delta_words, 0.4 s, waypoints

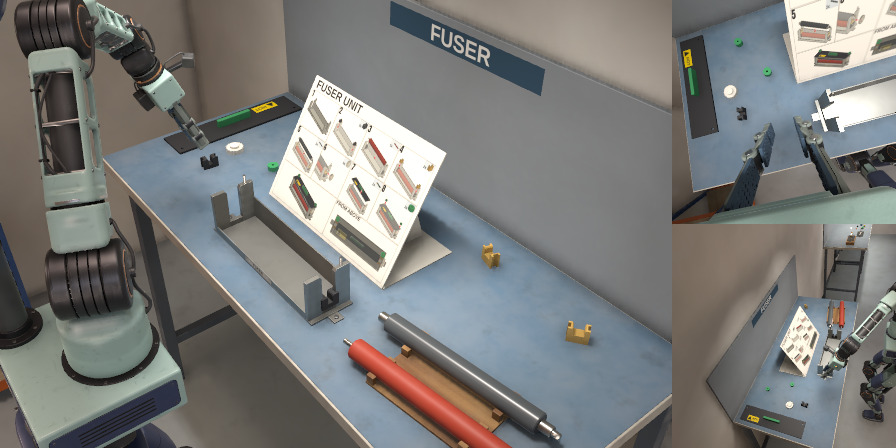R -324 827 1406, 33 91 24, 58 0 -81, 37. Base. Camera 1013, -1 61 79, 100 2 0

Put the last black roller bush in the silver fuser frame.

R right 1 near 1 tipaway 0 B501514506
